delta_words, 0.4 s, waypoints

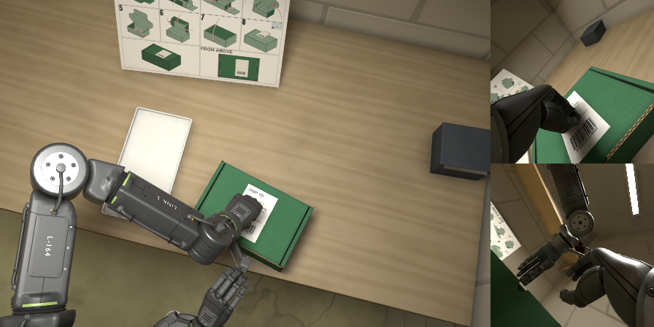R -19 1092 120, 62 26 75, 5 -96 29, 24, tips 13 21 104, 17 57 106, 4 57 105, -11 58 102, -23 60 92. L 14 1125 248, 6 100 7, -62 9 -78, 0, tips 11 -38 103, 17 -43 106, 3 -41 105, -11 -42 102, -23 -44 92. Base. Camera 2043, 0 95 32, 100 0 0

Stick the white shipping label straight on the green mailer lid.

R right 0 open 1t500500500i500499500m500500500r500500500l500500500 L down 9 tipaway 0t503488495i499510496m501504498r500500500l500500500 B500500500
